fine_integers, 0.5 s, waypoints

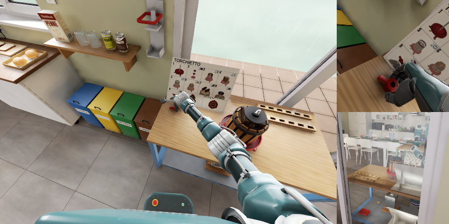R 682 -19 23, -1 0 -100, 100 8 -1, 40, tips 15 19 124, 21 73 126, 4 74 125, -13 74 122, -27 78 109. Base. Camera 127 3 742, 58 4 -82, 6 -100 0
68157,-1887,2342,-21235,-23122,86,3978,1525,1887,12421,2088,7330,12578,394,7401,12545,-1253,7433,12190,-2750,7771,10947,0,0,0

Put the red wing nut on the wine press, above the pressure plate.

68164,-1889,2195,-21245,-23128,74,1715,1532,2634,12379,2094,6631,12499,396,6588,12545,-1252,6296,12190,-2757,6895,10946,-24,4,-1
